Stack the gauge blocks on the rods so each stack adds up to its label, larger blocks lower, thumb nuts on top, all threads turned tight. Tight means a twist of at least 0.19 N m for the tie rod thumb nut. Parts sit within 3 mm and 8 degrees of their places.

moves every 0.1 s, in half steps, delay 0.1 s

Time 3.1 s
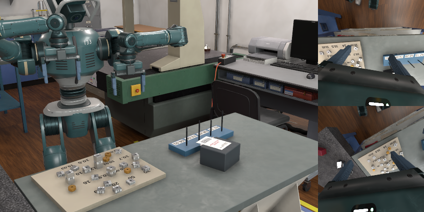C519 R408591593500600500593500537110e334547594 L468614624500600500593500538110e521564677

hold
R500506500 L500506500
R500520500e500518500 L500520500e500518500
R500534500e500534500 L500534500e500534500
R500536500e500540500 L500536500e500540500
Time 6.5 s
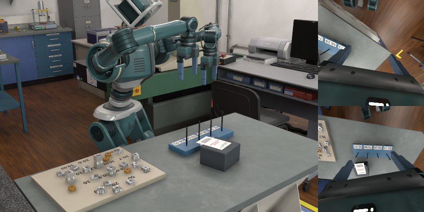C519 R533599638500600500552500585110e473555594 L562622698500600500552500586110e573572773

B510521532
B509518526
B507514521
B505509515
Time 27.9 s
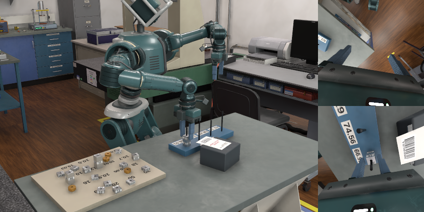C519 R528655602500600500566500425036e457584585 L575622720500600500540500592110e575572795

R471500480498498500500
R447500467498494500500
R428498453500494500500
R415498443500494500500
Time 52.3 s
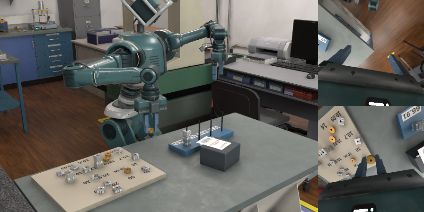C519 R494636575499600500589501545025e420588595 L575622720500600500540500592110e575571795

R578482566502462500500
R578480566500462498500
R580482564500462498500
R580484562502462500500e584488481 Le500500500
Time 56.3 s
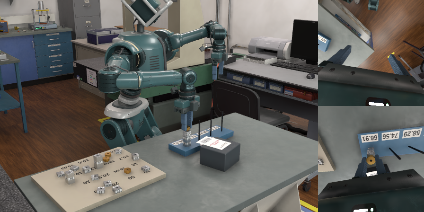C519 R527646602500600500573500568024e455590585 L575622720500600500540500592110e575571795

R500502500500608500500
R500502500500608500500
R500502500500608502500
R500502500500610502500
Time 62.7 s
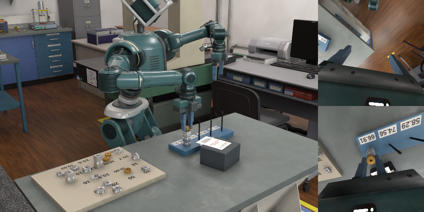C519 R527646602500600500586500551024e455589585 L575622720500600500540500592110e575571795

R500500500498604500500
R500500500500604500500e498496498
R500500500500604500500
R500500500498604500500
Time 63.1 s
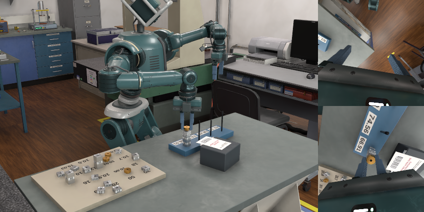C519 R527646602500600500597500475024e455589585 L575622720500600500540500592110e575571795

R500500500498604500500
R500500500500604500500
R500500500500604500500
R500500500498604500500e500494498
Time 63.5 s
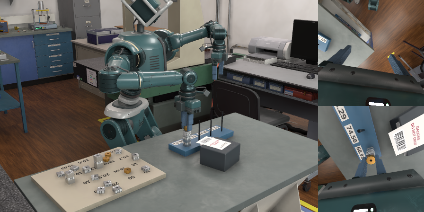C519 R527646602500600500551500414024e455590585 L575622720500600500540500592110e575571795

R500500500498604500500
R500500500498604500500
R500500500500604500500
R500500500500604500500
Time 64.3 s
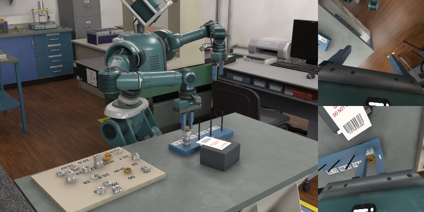C519 R527646602500600500414500449024e455590585 L575622720500600500540500592110e575571795

R500498500500604500500
R500498500500604500500
R500498500500604500500
R500498500500604500500
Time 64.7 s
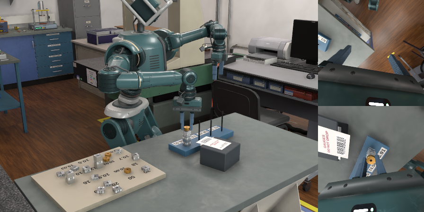C519 R528646602500600500403500524024e455590585 L575623720500600500540500592110e575571795

R500498500498604500500
R500498500498598500509e504494499
R500498500500562500500
R500498500500516500510
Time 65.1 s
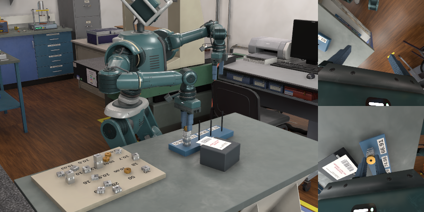C519 R528646602500600500447500585024e455590585 L575622720500600500540500592110e575571795

R500498500500462500508
R500500500500418500500
R500502500502400500500
R500500500502396500500
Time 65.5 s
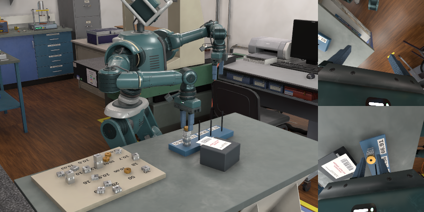C519 R528646602500600500430500572032e455589585 L575622720500600500540500592110e575571795

R500500500500396500500
R500502500500396500500
R500500500500396500500e502494500
R500500500500396500500
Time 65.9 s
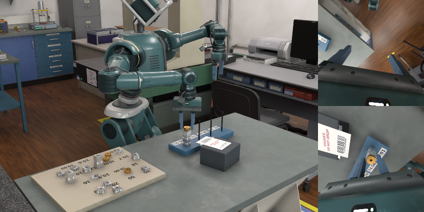C519 R528646602500600500400500501032e455590585 L575622720500600500540500592110e575571795

R500500500500396500500
R500500500500398500500
R500500500500398500500
R500500500500396500500
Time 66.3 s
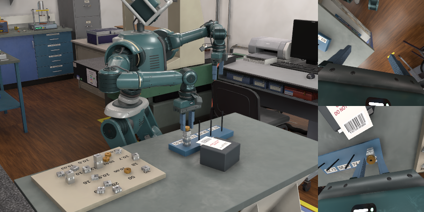C519 R528646602500600500428500431032e455590585 L575623720500600500540500592110e575571795

R500500500502396500500
R500500500502396500500e500494498
R500500500500396500500
R500498500500396500500
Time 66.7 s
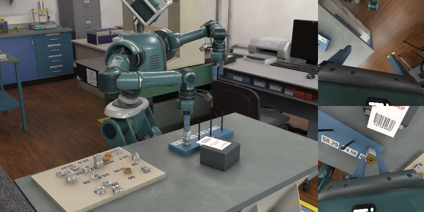C519 R528646602500600500498500400032e455589585 L575623720500600500540500592110e575571795

R500500500500398500500
R500500500500398500500
R500500500502396500500
R500500500502396500500
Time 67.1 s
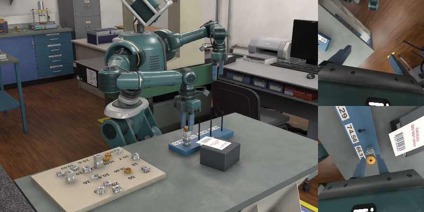C519 R528646602500600500569500428032e455590585 L575622720500600500540500592110e575571795

R500500500500396500500e500494498
R500500500500396500500
R500500500500398500500
R500502500500398500500
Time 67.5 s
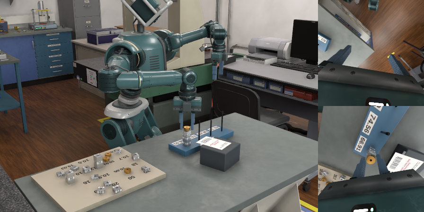C519 R528646602500600500600500498032e455589585 L575623720500600500540500592110e575571795

R500500500500396500500
R500500500500396500500
R500500500500396500500
R500500500500404502496e502496500
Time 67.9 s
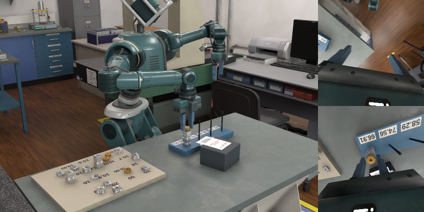C519 R528646602500600500572500569032e455590585 L575622720500600500540500592110e575571795

R500500500500440502500
R500500500500476500490
hold
R500500500500498500500
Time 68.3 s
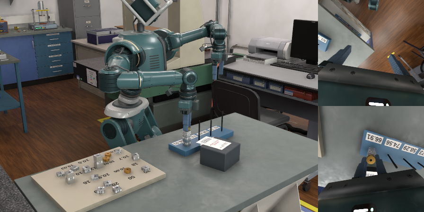C519 R528646602500600500533500595025e455589585 L575623720500600500540500592110e575571795

hold
hold
R500500500500544500500
R500500500500588500500
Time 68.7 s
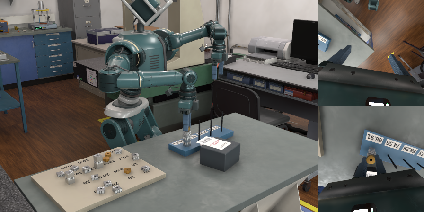C519 R528646602500600500532500595024e455589585 L575622720500600500540500592110e575571795

R500500500500602500500
R500500500500602500500
R500500500500604500500e500496498
R500500500500604500500
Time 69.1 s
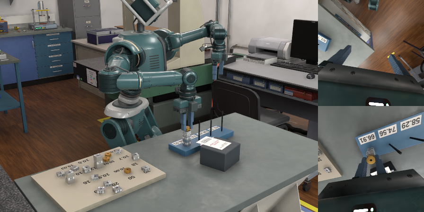C519 R528646602500600500586500551024e455590585 L575622720500600500540500592110e575571795

R500500500498604500500
R500500500498604500500
R500500500500604500500
R500500500500604500500e500494498
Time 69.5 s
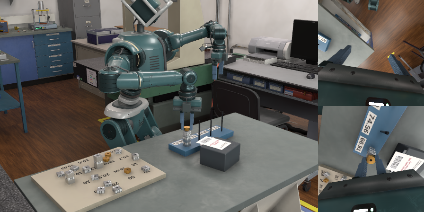C519 R527646602500600500597500475024e455590585 L575622720500600500540500592110e575571795

R500500500500604500500
R500500500498604500500
R502500500498604500500
R502500500500604500500
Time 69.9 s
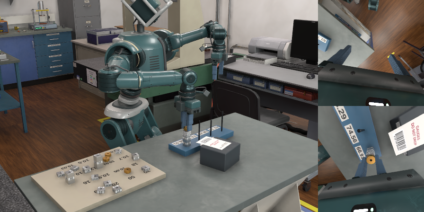C519 R527646602500600500551500414024e455589585 L575622720500600500540500592110e575571795

R500500500500604500500
R500500500498604500500
R500500500498604500500e500494498
R500500500498604500500
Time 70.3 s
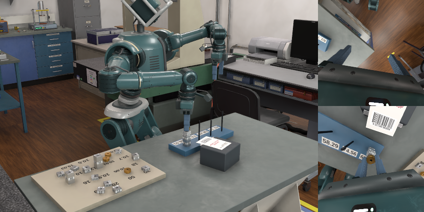C519 R527646602500600500475500403024e455590585 L575622720500600500540500592110e575571795

R500498500498604500500
R500498500498602500500
R500498500498602500500
R500498500500604500500
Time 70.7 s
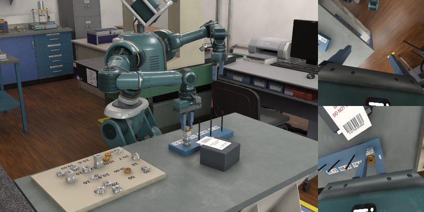C519 R528646602500600500414500449024e455589585 L575622720500600500540500592110e575571795

R500498500500604500500
R500498500500604500500e502496500
R500498500498604500500
R500498500498604500500
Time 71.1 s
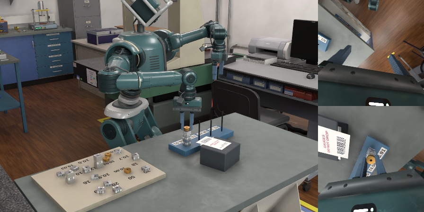C519 R528646602500600500403500524024e455590585 L575622720500600500540500592110e575571795

R500498500500604500500
R500498500500598500509
R500498500500562500500
R500498500500516500510
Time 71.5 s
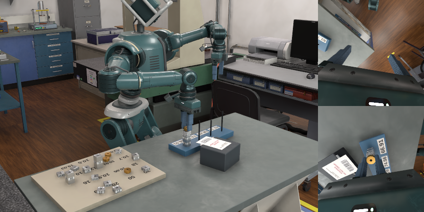C519 R527646602500600500447500585024e455590585 L575622720500600500540500592110e575571795

R500498500500462500508e504492499
R500500500500418500500
R500500500500398500500
R500502500500396500500
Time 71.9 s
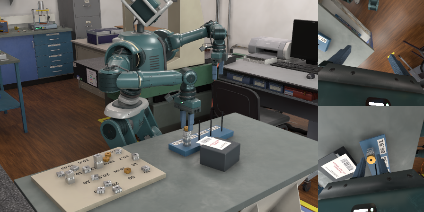C519 R528646602500600500430500572032e455589585 L575622720500600500540500592110e575571795

R500500500500398500500
R500500500500396500500
R500500500500396500500
R500500500502396500500
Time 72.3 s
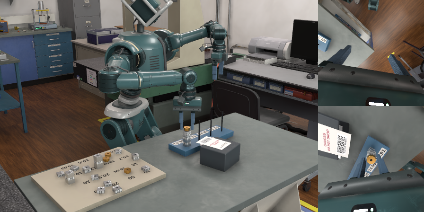C519 R528646602500600500400500501032e455590585 L575622720500600500540500592110e575571795

R500500500502396500500e500492498
R500500500500398500500
R500500500500398500500
R498502500500396500500
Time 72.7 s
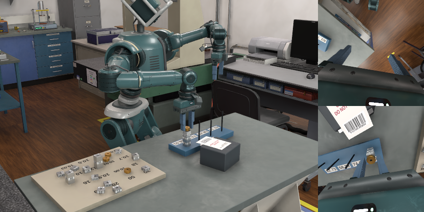C519 R528646602500600500428500430032e455589585 L575622720500600500540500592110e575571795

R500500500500396500500
R500500500500396500500
R500500500500396500500
R500500500500396500500
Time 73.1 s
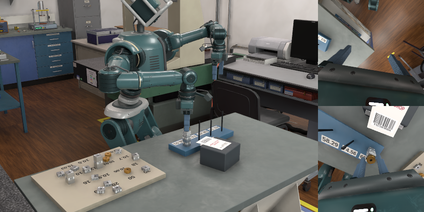C519 R528646602500600500499500400032e455590585 L575622720500600500540500592110e575571795

R500500500502398500500e502496500
R500500500502398500500
R500500500500396500500
R500500500500396500500
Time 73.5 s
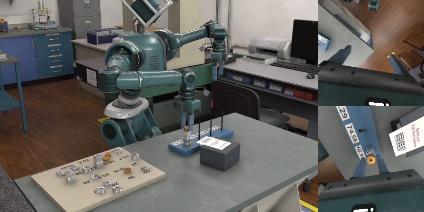C519 R528646602500600500569500428032e455589585 L575622720500600500540500592110e575571795

R500500500500396500500
R500500500500396500500
R500500500500396500500e502494500
R500500500500398500500
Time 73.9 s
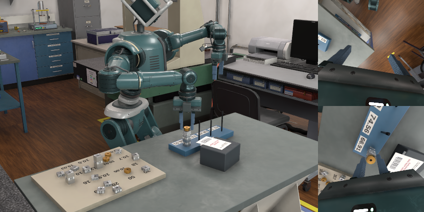C519 R528646602500600500600500498032e455590585 L575622720500600500540500592110e575571795

R500500500502398500500
R500500500502396502500
R500500500500396500500
R500500500500404500496
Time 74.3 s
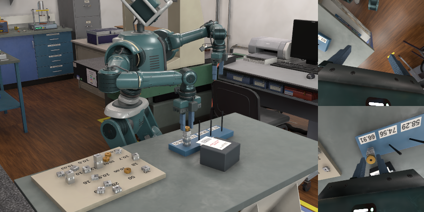C519 R528646602500600500572500569032e455589585 L575623720500600500540500592110e575571795

R500500500500440500500
R500500500500476500489
hold
R500500500500498500500
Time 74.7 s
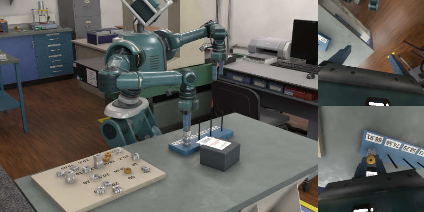C519 R528646602500600500532500595024e455590585 L575622720500600500540500592110e575571795

hold
hold
R500500500500544500500
R500500500500588500500e500494498
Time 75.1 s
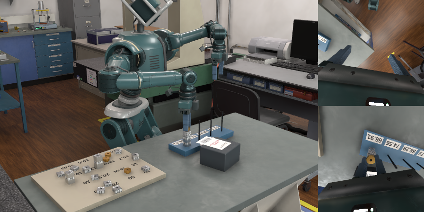C519 R528646602500600500531500595023e455590585 L575622720500600500540500592110e575571795

R500500500500602500500
R500500500498602500500
R500500500498604500500
R500500500500604500500
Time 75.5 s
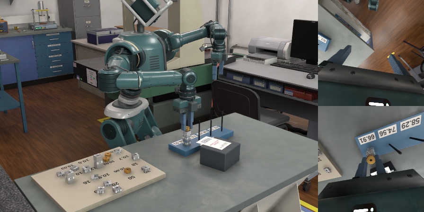C519 R528646602500600500586500551023e455589585 L575622720500600500540500592110e575571795

R500500500500604500500
R500500500500604500500e502496500
R500500500500604500500
R500498500500604500500
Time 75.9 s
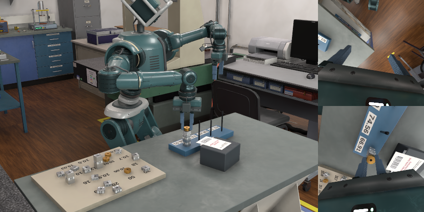C519 R527646602500600500597500476023e455589585 L575622720500600500540500592110e575571795

R500498500500604500500
R500498500498604500500
R500498500498604502500
R500498500500604500500e504494499
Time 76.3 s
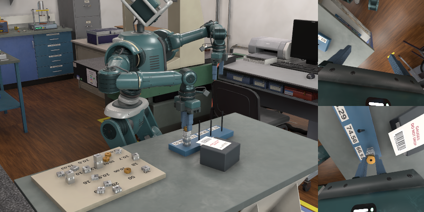C519 R527646602500600500551500414023e455590585 L575622720500600500540500592110e575571795

R500498500500604500500
R500498500500604500500
R500498500500604500500
R500498500498604500500
